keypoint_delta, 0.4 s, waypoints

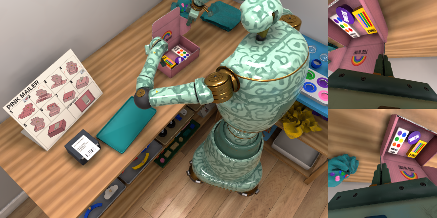R 142 1163 1336, -28 96 6, -25 -2 -97, 2. L -51 1178 1143, -13 76 64, -98 1 -21, 2. Base. Camera 1341, 0 84 54, 100 0 0

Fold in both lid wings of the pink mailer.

R496501486505499507501499518 L521500507481501490470501493 B500500500
